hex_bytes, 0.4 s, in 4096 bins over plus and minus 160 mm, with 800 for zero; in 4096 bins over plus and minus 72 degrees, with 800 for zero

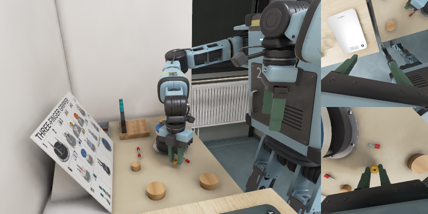R 40 435 656, 0 100 0, 85 0 -53, 23. L 250 192 453, 0 100 0, 30 0 95, 94. Base. Camera 473, -1 33 94, 100 4 0

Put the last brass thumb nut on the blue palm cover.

9F98AE6747FE80B3CBD8C800800800800800800246800800800
